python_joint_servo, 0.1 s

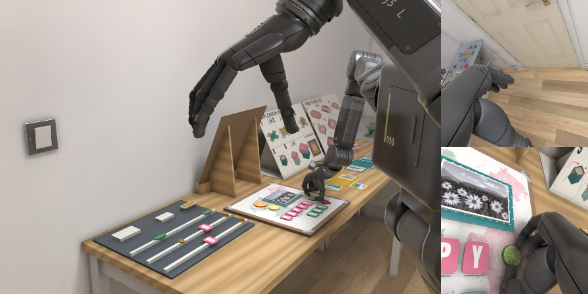R joints 49 106 -129 108 -17 -39 158, 63 -618 11, 0 1 -100, 42 -91 -1, 17, tips 17 24 107, 17 68 108, 6 45 63, -10 42 56, -22 42 51. L joints 94 59 -49 112 79 -107 46, 417 283 495, 0 0 -100, -100 0 0, 96, tips 15 12 123, 21 -106 124, 4 -106 125, -13 -107 122, -28 -104 102. Torso joints 385. Base. Camera 473 798 609, -4 -96 -27, -100 5 0
right.servo_j([0.860, 1.842, -2.257, 1.892, -0.299, -0.685, 2.765])
right.gripper.move(0.017)
right.move_thumb(0.017, 0.024, 0.107)
right.move_index(0.017, 0.068, 0.108)
right.move_middle(0.006, 0.045, 0.063)
right.move_ring(-0.010, 0.042, 0.056)
right.move_little(-0.022, 0.042, 0.051)
left.servo_j([1.647, 1.026, -0.862, 1.962, 1.378, -1.864, 0.805])
left.gripper.move(0.096)
left.move_thumb(0.015, 0.012, 0.123)
left.move_index(0.021, -0.106, 0.124)
left.move_middle(0.004, -0.106, 0.125)
left.move_ring(-0.013, -0.107, 0.122)
left.move_little(-0.028, -0.104, 0.102)
torso.move(0.385)
base.move(0.000, 0.000, 0.000)

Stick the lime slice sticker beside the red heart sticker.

right.servo_j([0.826, 1.885, -2.204, 1.930, -0.246, -0.630, 2.701])
right.gripper.move(0.021)
right.move_thumb(0.017, 0.021, 0.107)
right.move_index(0.017, 0.071, 0.108)
right.move_middle(0.006, 0.045, 0.062)
right.move_ring(-0.011, 0.042, 0.057)
right.move_little(-0.021, 0.042, 0.051)
